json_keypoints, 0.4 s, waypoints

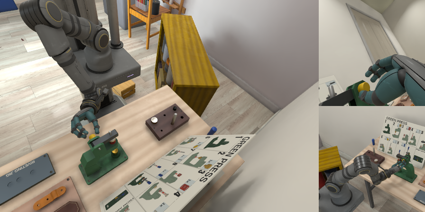R 473 -215 180, 100 0 -1, 0 -87 50, 27, tips 12 19 104, 22 59 105, 5 60 105. Base. Camera 764 -235 672, -41 44 -80, 61 78 12
{"arm": {"points": [353.2, -214.6, 180.9, 473.1, -194.3, 168.2, 473.2, -235.3, 191.7], "thumb": [12.3, 19.4, 103.8], "index": [22.1, 58.9, 104.8], "middle": [5.2, 59.5, 105.0]}, "base": [0.0, 0.0, 0.000]}

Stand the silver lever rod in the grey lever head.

{"arm": {"points": [446.8, -163.7, 328.1, 546.5, -139.9, 261.4, 560.0, -178.7, 284.4], "thumb": [12.4, 19.5, 104.8], "index": [19.9, 59.0, 105.5], "middle": [5.2, 59.5, 104.9]}, "base": [0.0, -0.1, 0.000]}
